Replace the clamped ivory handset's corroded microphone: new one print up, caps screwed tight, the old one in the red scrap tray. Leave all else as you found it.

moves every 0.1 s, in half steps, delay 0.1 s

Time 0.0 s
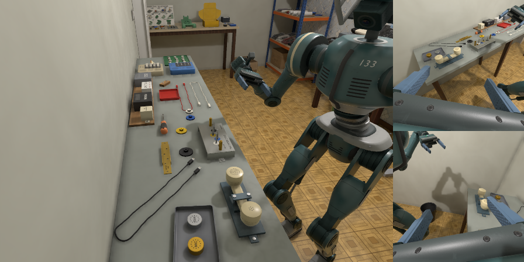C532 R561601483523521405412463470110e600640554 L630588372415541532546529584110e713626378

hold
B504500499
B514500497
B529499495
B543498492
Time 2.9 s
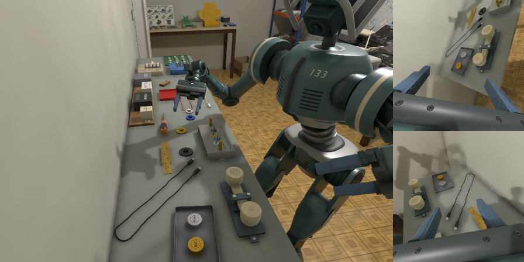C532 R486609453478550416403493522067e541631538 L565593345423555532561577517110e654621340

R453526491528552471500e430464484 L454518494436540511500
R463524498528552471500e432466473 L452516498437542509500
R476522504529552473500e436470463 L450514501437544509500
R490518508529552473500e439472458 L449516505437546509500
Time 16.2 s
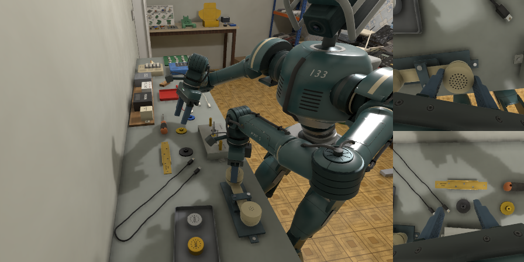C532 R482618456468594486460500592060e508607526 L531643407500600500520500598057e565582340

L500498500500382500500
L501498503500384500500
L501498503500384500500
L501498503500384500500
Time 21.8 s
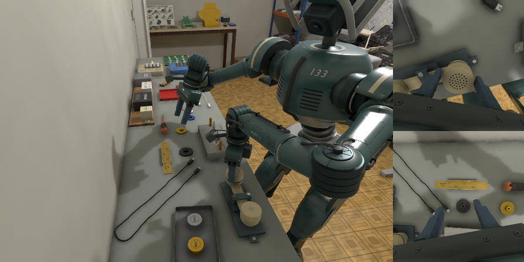C532 R482618456468594486460500592060e508607526 L531643407500600500546500589065e565581340

L500500500500544500460
L500500500500510500460
L500498500500474500490
L500498500500444500490
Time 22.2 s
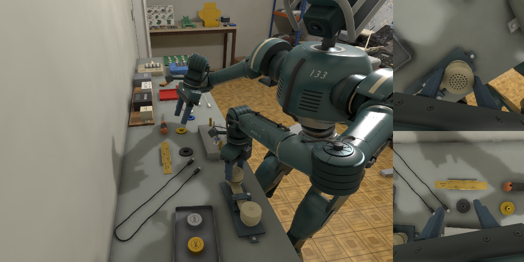C532 R482617456468594486460500592060e507607526 L531643407500600500566501575057e565579340

L500498500500416500490
L500498500500396500500
L500498500500386500500
L500498500500382500500
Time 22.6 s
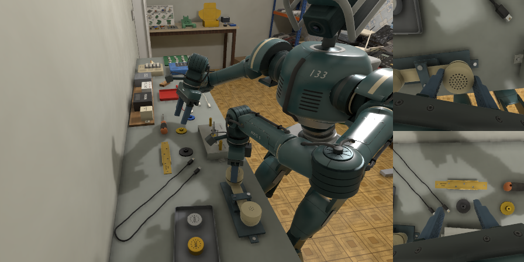C532 R482618456468594486460500592060e507607526 L531643407500600500510500600057e565581340

L502498501500382500500
L502498501500384500500e503508499
L501496503500384500500
L501496503500384500500
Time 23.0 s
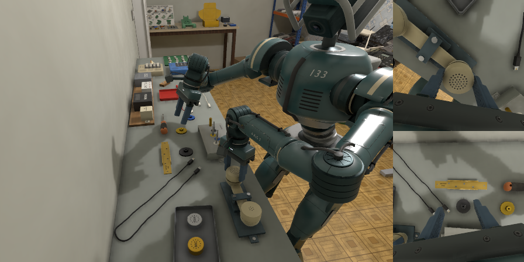C532 R482617456468594486460500592060e508607526 L531643407500600500433500574057e566583340

L501496503500382500500
L501494503500382500500e499504502
L501494503500384500500
L499494502500384500500
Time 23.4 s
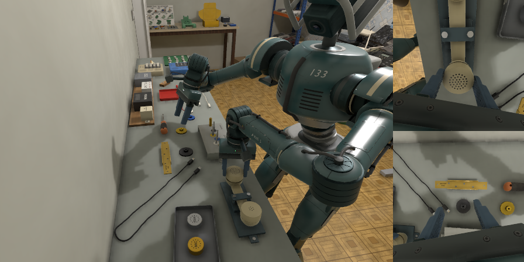C532 R482618456468594486460500592060e508607526 L531643407500600500400500499057e566586340

L498494503500384500500
L498494503498382499500
L498494503498382499500
L498494503499384502500
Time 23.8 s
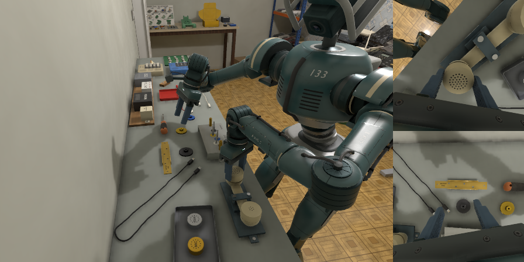C532 R482617456468594486460500592060e508607526 L531643407501600500433500426057e567588340

L497494501499384502500
L497494501499384502500
L497494501499382502500e501508503
L497494501497382501500
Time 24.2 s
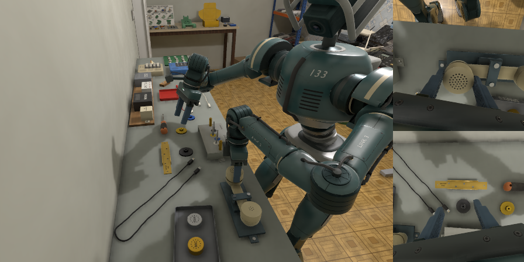C532 R482617456468594486460500592060e508607526 L531643407501600501509501400057e567592341

L497494501497384501500
L498496499497384501500
L498496499497384501500
L498496499496386500500
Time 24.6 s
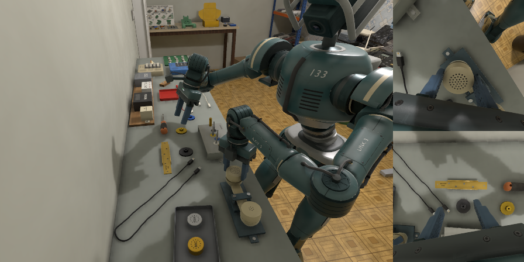C532 R482618456468594486460500592060e508607526 L531642408500600501580501440057e568596341

L501498498498402499500
L501500498500424500500
L501500498500456500500
L501502498498482499500
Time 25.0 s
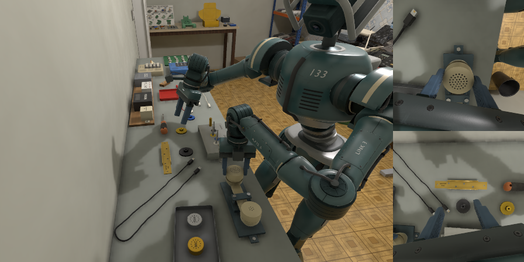C532 R482618457468594486460500592060e508607526 L531642408500600501600500499057e569600342

hold
hold
L501496498
R501500498 L501488498e496488500
R507500493500496500500 L501476498e494482498
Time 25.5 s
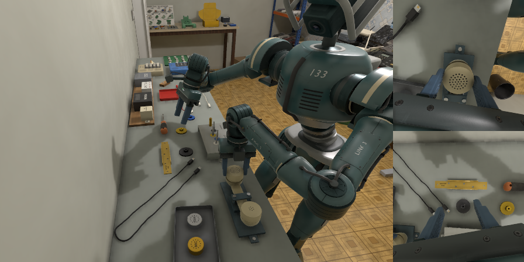C532 R482618457468594486460500592060e508607526 L531642408500600500600500503057e569600343

R518502483500492500500e495492497 L501468498e493478496
R533506467500486500500e487482494 L502458494501500503500e496464488
R548510450499478502500e481476488 L505452482500498504500e502450478
R564512434497470501500e476474475 L509450463497496508500e519454467
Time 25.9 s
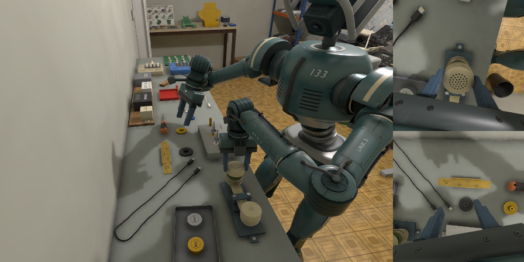C532 R486618453469594485455500589060e506606525 L531636407500600500600500503057e568595341

R576514423497466501500e472470463 L514454445496496509500e535452453
R579516418497464501500e470470450 L520464425495494511500e558450440
R581516419497462501500e476488434 L524474411496492514500e579462436
R580516420497462501500e480498428 L527484403495492516500e594482439
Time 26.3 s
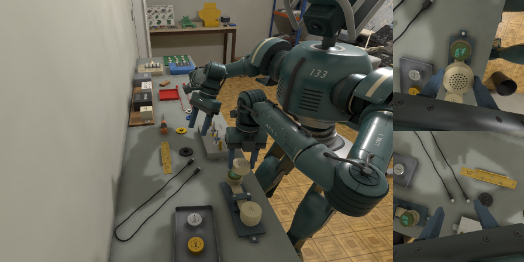C532 R500621438472593477436500577060e501600518 L534626396493600497600507506057e575585332

R580514420497464501500e482494420 L526490400493492515500e599490445
R580514420499464502500e487500416 L527494399493492515500e605492451
R577518424499466502500e497510412 L526494400493492515500e611492460
R569522430497470501500 L524494411493492515500
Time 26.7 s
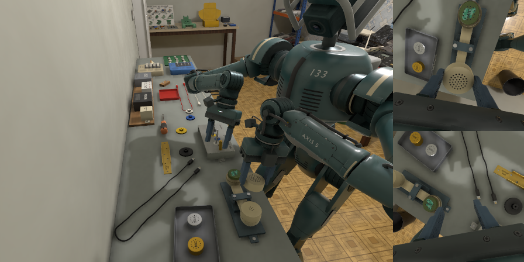C532 R517624421478593469418500557060e497599501 L539624375482598493598518512057e595582320

R557526441497476501500 L520496428495494511500
R540530459497484501500 L514498449497496508500
R526530474 L507498467497498505500
R516526486500496500500 L504498483
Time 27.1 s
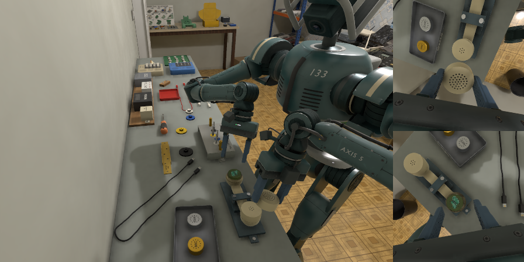C532 R528629409483592465410500543060e499603488 L543623361475596489595527515057e613580316

R507518493
R502508497
hold
hold
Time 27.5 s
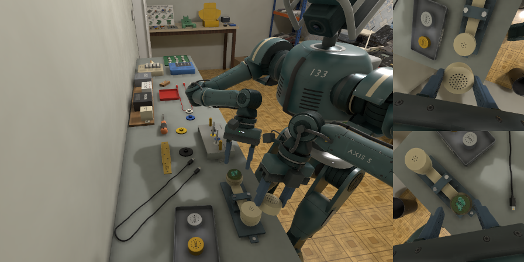C532 R531634406484592465409500540060e500605486 L544623358473596488595528515057e616580316

hold
R498506499
R495514497
R492524495
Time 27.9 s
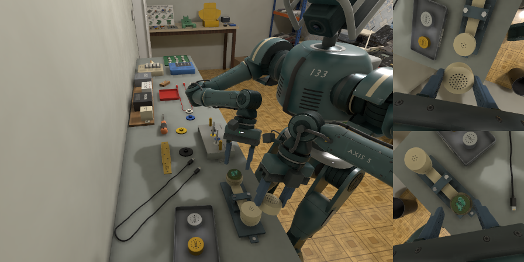C532 R531634406484592464409500540060e500605486 L544623358473596488595528515057e615580316

R493530493
R494528494
R498522496
R498512499
